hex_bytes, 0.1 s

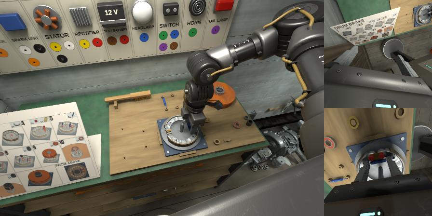R 118 559 366, 0 100 0, 23 0 -97, 50. L -426 133 123, 9 97 20, 96 -4 -26, 110. Base. Head -18 50. Camera 630, 0 77 64, 100 0 0

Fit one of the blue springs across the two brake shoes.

7F47FC75A8008008008C6800800800800800800000800800800800800
